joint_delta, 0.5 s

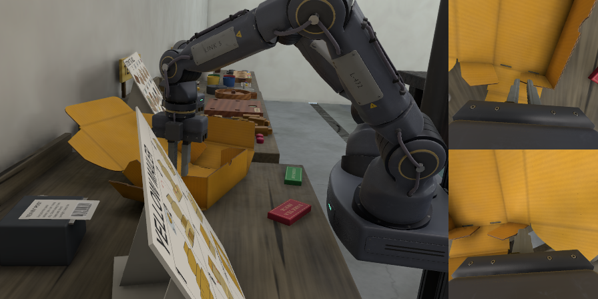R joints -12 52 9 63 -29 71 -48, 598 -83 90, 5 -1 -100, 97 -24 5, 0. L joints 6 36 18 86 -34 66 -69, 523 193 84, 1 0 -100, -100 7 -1, 15. Torso joints 415. Base. Camera 284 1014 394, 16 -94 -29, -98 -18 5

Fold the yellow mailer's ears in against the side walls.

R450409481687461391604500 L502501499504499495501501 B500500500
